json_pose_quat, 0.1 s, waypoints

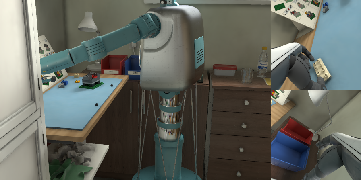R 300 -468 284, 0 0 -100, 100 0 0, 96, tips 15 -12 123, 21 106 124, 4 106 125. L 477 563 23, 0 0 -100, -79 61 1, 33, tips 15 -14 109, 15 -80 110, 6 -44 74. Base. Camera -590 1696 557, 41 -86 -29, -90 -43 0
{"right": {"position": [0.300, -0.468, 0.284], "rotation": [0.000, 0.707, 0.707, 0.000], "gripper": 0.096, "thumb": [0.015, -0.012, 0.123], "index": [0.021, 0.106, 0.124], "middle": [0.004, 0.106, 0.125]}, "left": {"position": [0.477, 0.563, 0.023], "rotation": [0.001, 0.443, -0.896, -0.003], "gripper": 0.033, "thumb": [0.015, -0.014, 0.109], "index": [0.015, -0.080, 0.110], "middle": [0.006, -0.044, 0.074]}, "base": [0.000, 0.000, 0.000]}

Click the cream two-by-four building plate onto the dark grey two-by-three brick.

{"right": {"position": [0.300, -0.467, 0.284]}, "left": {"position": [0.476, 0.561, 0.013], "rotation": [0.002, 0.447, -0.895, -0.004], "index": [0.015, -0.080, 0.109]}}
